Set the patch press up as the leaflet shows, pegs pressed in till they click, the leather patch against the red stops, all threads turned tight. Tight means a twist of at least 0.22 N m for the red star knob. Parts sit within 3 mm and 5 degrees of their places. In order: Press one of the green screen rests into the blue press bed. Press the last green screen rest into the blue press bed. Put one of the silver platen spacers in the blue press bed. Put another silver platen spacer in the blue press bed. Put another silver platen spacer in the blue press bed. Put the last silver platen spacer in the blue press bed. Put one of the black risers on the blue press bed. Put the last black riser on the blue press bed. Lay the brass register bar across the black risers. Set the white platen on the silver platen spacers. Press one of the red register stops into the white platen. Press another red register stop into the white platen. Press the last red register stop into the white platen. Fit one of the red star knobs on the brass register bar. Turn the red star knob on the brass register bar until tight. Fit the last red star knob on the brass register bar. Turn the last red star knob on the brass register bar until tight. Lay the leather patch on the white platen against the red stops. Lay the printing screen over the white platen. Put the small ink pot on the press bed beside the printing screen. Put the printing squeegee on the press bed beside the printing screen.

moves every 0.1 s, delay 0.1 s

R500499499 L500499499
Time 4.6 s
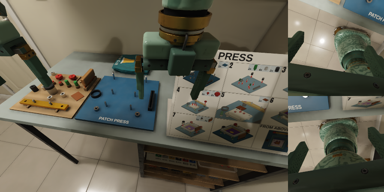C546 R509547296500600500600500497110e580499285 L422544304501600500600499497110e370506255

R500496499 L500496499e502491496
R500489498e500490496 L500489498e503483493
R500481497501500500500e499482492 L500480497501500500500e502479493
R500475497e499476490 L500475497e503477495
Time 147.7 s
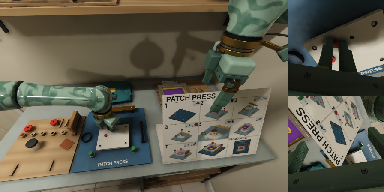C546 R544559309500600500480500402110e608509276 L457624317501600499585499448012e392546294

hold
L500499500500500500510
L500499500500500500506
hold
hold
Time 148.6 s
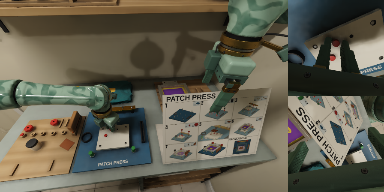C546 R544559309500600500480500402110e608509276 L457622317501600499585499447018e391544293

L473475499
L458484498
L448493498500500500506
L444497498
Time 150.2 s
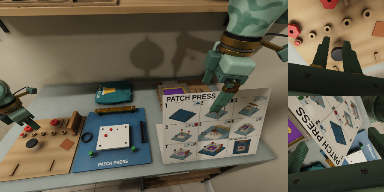C546 R544559309500600500480500402110e608509276 L371613315502600500585499448024e358541245

L453511498
L461517499
L472521499e501500509
L486522500e502500511
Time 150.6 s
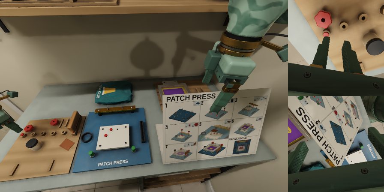C546 R544559309500600500480500402110e608509276 L352619315502600500585499448024e359542246

L495515501e502502507
L500507500
hold
hold
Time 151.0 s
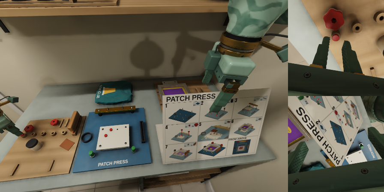C546 R544559309500600500480500402110e608509276 L350625315501600501586499448024e359543248

L500500500
L500504500
L500512500
L500514501
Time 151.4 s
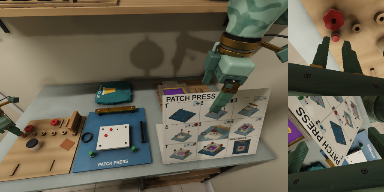C546 R544559309500600500480500402110e608509276 L350627315501600501586500448024e359543249

L500511501500501500500
L500505500
hold
L500500499
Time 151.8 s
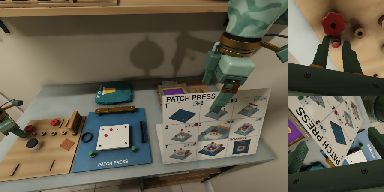C546 R544559309500600500480500402110e608509276 L350631316501600501585499448024e360544250

hold
L500500500500500500476
hold
hold
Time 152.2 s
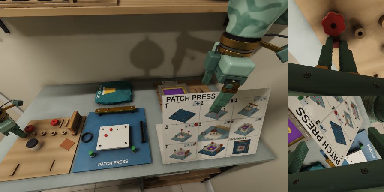C546 R544559309500600500480500402110e608509276 L350631316501600501585499447012e360544250

hold
L500496499
L500491499
L501480500
L502466500
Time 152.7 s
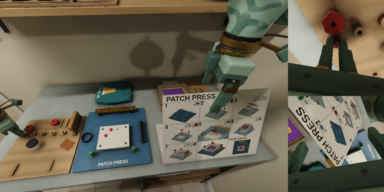C546 R544559309500600500480500402110e608509276 L350628315501600501585499447012e359543249

L512462500
L530468501
L545478502
L551487502499502500500
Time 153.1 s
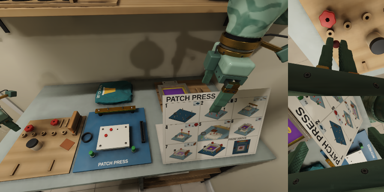C546 R544559309500600500480500402110e608509276 L358614316501600501585500447012e358541245

L554494502
L556498501500502499500
L556499501500502499500
L555500502500502499500
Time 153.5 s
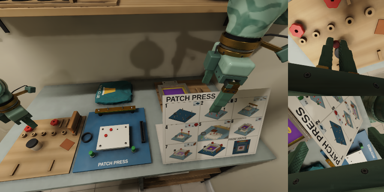C546 R544559309500600500480500402110e608509276 L381611316500600501583500445012e359541249

L556500502500502499500e508496526
L555500501500502500500
L555499501500502500500
L555500501500502499500
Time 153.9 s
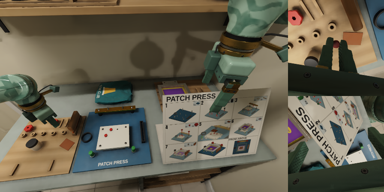C546 R544559309500600500480500402110e608509276 L405611316500600500582500443012e364539261

L555500502500502499500
L555500502500502499500
L555500502500502499500
L554500501500502499500
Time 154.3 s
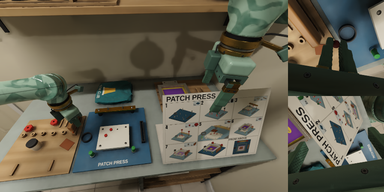C546 R544559309500600500480500402110e608509276 L429611317500600500580500440012e373539277

L554501501500502499500
L554503501500502499500
L550506501500502500500
L544509501500502500500
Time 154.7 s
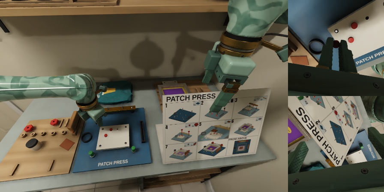C546 R544559309500600500480500402110e608509276 L452612317500600499579499438012e389540292

L533513501
L519516500
L508513499
hold
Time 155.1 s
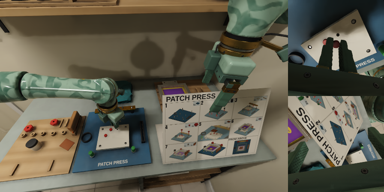C546 R544559309500600500480500402110e608509276 L464618317500600499578499437012e398543297

L500501500
hold
hold
L500500500
L500503500
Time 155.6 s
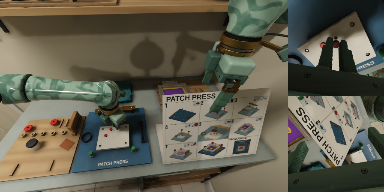C546 R544559309500600500480500402110e608509276 L465619317500600499578499437012e398544297

L500505500
L500505500
L500505500
L500505500
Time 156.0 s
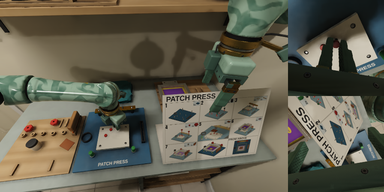C546 R544559309500600500480500402110e608509276 L465621318500600499578499437012e398545297

L500505500
L500505500
L500505500
L500505500
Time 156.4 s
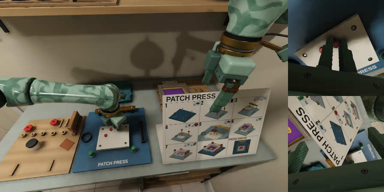C546 R544559309500600500480500402110e608509276 L465624318500600499578499437012e398547297

L500505500
L500507500
L500509499
L500511499
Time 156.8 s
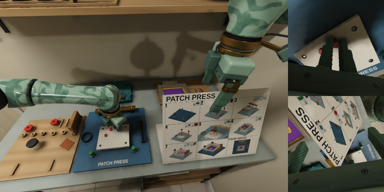C545 R544559309500600500480500402110e608509277 L465624318500600499578499437012e399547298

L500512499
L500510500
L500508500
L500506500
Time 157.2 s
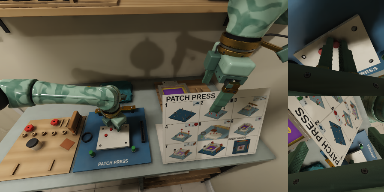C545 R544559309500600500480500402110e608509277 L465625318500600499578499437012e399547298

L500503500
L500501500
L500499500
hold
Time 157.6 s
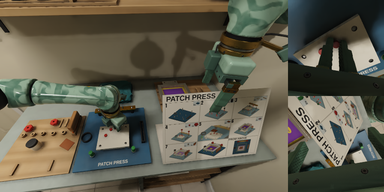C546 R544559309500600500480500402110e608509276 L465624318500600499578499437012e398547297

hold
L500498500
hold
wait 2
L500499500500500500510
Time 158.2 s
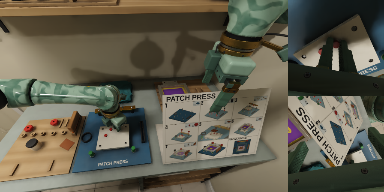C546 R544559309500600500480500402110e608509276 L465624318501600499578499437012e398547297

L500499500500500500506
hold
hold
L500498499
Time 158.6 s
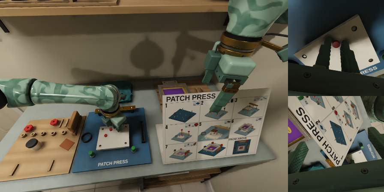C546 R544559309500600500480500402110e608509276 L465624318501600499578499437018e398547297

L500493499
L496485500
L488476501
L476476501
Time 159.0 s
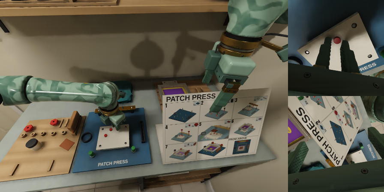C546 R544559309500600500480500402110e608509276 L462618318501600499578499437018e396543296

L461484501500499500500
L451492501500498500527
L447497501
L447499502500499501500
